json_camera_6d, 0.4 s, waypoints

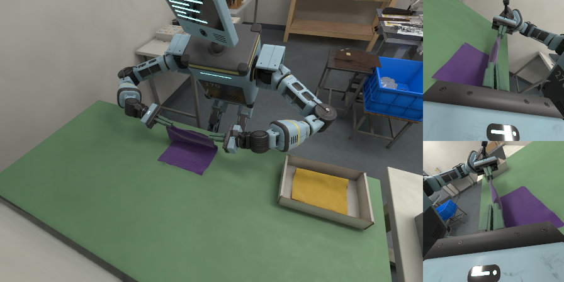R -196 -80 935, 91 40 -14, -42 83 -36, 2. L 2 -18 866, -88 -10 47, 31 -86 40, 2. Base. Camera 751, -5 -68 -73
{"right": {"position": [-0.196, -0.080, 0.935], "rotation": [0.027, -0.391, -0.920, -0.423, 0.830, -0.364], "gripper": 0.002}, "left": {"position": [0.002, -0.018, 0.866], "rotation": [-0.363, -0.494, -0.790, 0.308, -0.864, 0.398], "gripper": 0.002}, "base": [0.000, 0.000, 0.000]}

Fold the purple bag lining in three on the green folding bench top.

{"right": {"position": [-0.223, -0.020, 0.916], "rotation": [-0.160, 0.277, -0.948, -0.486, 0.813, 0.320], "gripper": 0.006}, "left": {"position": [-0.025, 0.044, 0.847], "rotation": [-0.558, 0.173, -0.812, -0.135, -0.984, -0.116], "gripper": 0.005}, "base": [0.000, 0.000, 0.000]}
